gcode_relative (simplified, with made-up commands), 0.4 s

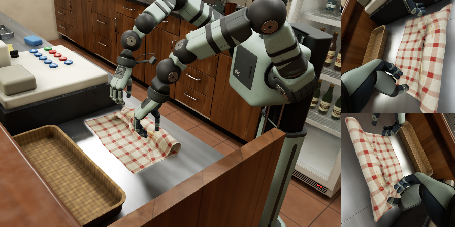R 553 -45 91, -17 -19 -97, 69 68 -25, 24, tips 13 22 104, 18 58 105, 3 58 105, -10 56 102. L 511 157 85, -27 7 -96, -95 15 28, 25, tips 12 -20 104, 18 -58 105, 4 -58 105, -11 -56 102. Base. Camera 720 949 632, -28 -81 -51, -96 29 7

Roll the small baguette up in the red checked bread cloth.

T1 G91 G1 X-57.7 Y-54.0 Z10.1 A9.2 B-8.1 C-17.6 S22.0
T1 M100 (middle) -0.1 -0.9 0.0
T2 G91 G1 X-14.1 Y-15.0 Z6.4 A-0.9 B-12.1 C8.5 S22.5
T2 M100 (thumb) -0.2 -0.2 -0.9
